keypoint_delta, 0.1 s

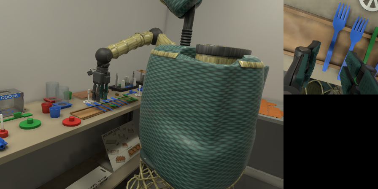R -206 320 1026, -6 100 4, 52 0 85, 46. Base. Camera 404, 3 26 96, 99 -10 0

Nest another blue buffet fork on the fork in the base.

R500505499499500500500501499 B500500500
